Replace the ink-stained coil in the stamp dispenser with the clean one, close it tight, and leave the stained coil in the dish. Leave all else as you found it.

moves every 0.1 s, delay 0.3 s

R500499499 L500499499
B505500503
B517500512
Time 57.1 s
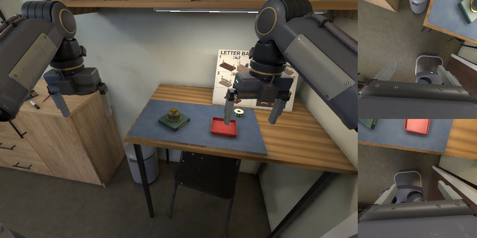C537 R544569331500600500600500503110e570541265 L432570341500600500600500503110e425543270

B533500524
B547500535
B556500541
B558501542
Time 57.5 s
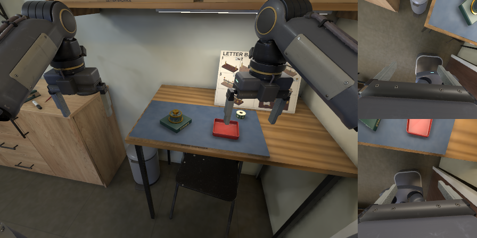C537 R543568334500600500600500504110e570542266 L431570343500600500600500504110e425544272

B554501539
B544501532
B530500522
B513500510
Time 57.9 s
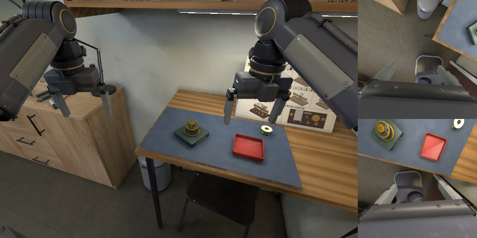C537 R547569342500600500600500504110e575541271 L436570351500600500600500504110e430543277

hold
hold
hold
hold
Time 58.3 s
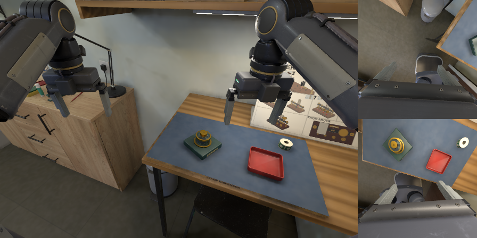C537 R548563334500600499600500502110e574536267 L436564344500600500600500502110e429538273

hold
hold
hold
R497500503500504500460
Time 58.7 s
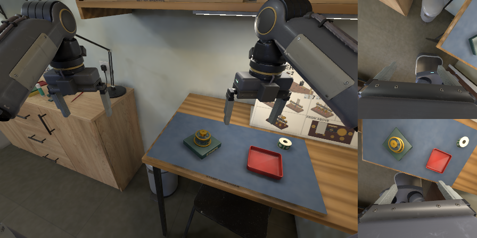C537 R545565334500600500600500502110e571538267 L433566344500600500600500502110e426540273

R493500509500509500460
R486500519500514500460
R480500526500517500500
R476505532500519500460
R474511534500520500460
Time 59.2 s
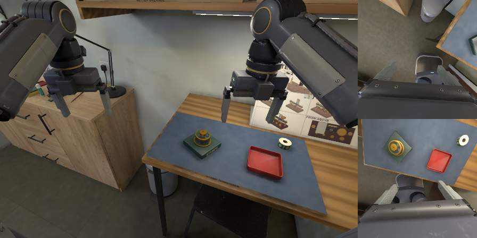C537 R543565336500600500600500494109e570538269 L433566344500600500600500502110e426540273

R473523536501520500473
R474533535501519500500
R475541534501519500500
R478543530500519500500
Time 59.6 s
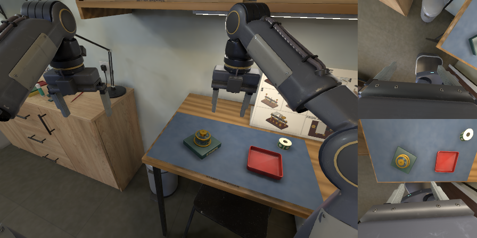C537 R532570352500600499593500464070e560542286 L433566344500600500600500502110e426540273

R483541522500516500500
R490538514501512501500
R496528506501506501500
R499517500
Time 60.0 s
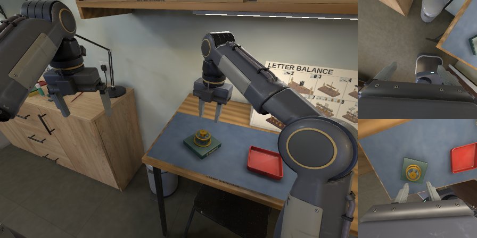C537 R523585363500600499582499443046e554546293 L433566344500600500600500502110e426540273

R500507499
hold
hold
hold
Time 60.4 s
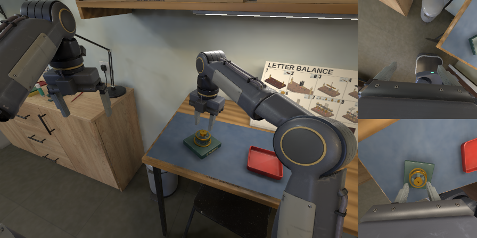C537 R521596366500600499578500437046e554547296 L433566344500600500600500502110e426540273

hold
hold
R501499498
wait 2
R500499499
hold
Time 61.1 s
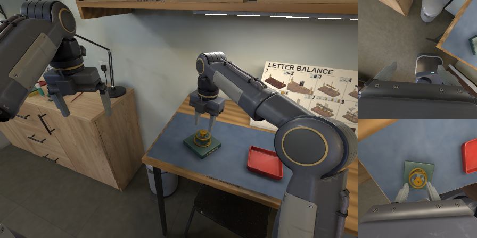C537 R521596366500600500578500437046e554547295 L433566344500600500600500502110e426540273

hold
R500502498
R501506498
R501511498
R501514499
R500513499
R500510499
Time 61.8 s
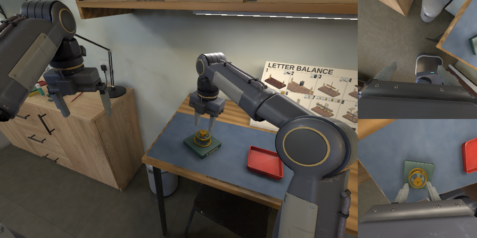C537 R521597366500600500578500437046e555547295 L433566344500600500600500502110e426540273

R501507499
R501504499
hold
hold
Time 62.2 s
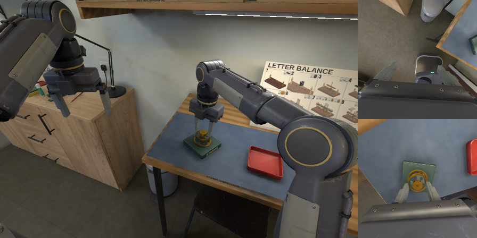C537 R521603365500600500578500437046e556547295 L433566344500600500600500502110e426540273

hold
R500500499500500500473
hold
hold
hold
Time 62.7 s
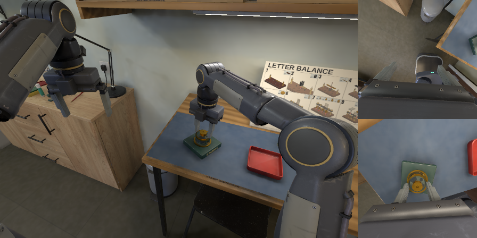C537 R522603365500600500578500437046e556547295 L433566344500600500600500502110e426540273

hold
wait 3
R500499499500480500500
R500499499500460500500
R501499499500447500504
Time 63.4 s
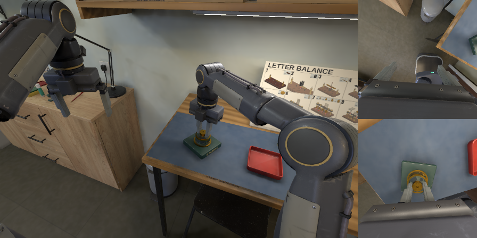C537 R521603365500600500578500437026e556547295 L433566344500600500600500502110e426540273

R500499499501443500500
R500499500500442500500
R500499500500441500504
R500499500500441500500
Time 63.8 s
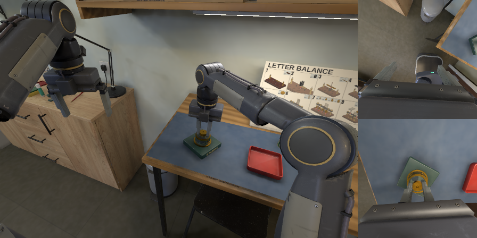C537 R522603365500600499598500479025e557548296 L433566344500600500600500502110e426540273

R500499499501440501500
R500499499500440501500
R499499499500440500500
R499499499500440500500
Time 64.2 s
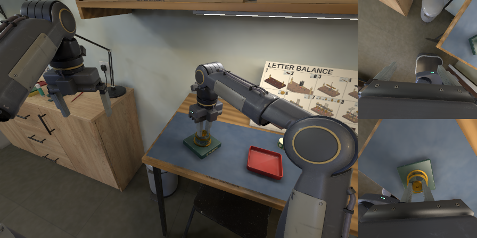C537 R522603365501600499582500557025e560549298 L433566344500600500600500502110e426540273

R499499499500440500500
R499499499500441500500
R499499499500440501500
R499499498500440501500e509509508
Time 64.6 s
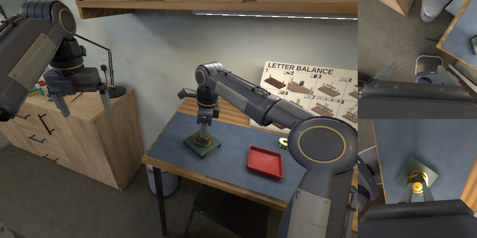C537 R522603365501600500512500599025e563551299 L433566344500600500600500502110e426540273

R499499498500441500500
R499499498500440500500
R499499498500440500500
R500499498500443500500
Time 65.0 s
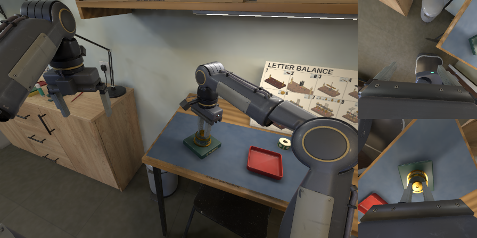C537 R522603366500600500435500576025e566553301 L433566344500600500600500502110e426540273

R500499498499451500500
R500499498499469500500
hold
R500499498500498500500
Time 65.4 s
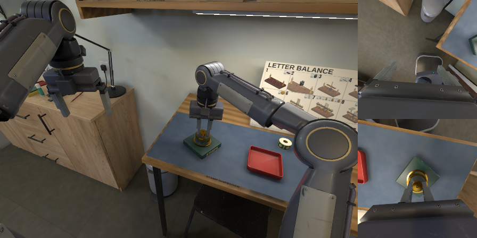C537 R521603366500600501400500494025e569557304 L433566344500600500600500502110e426540273

hold
hold
R500499498500500500513
hold
hold
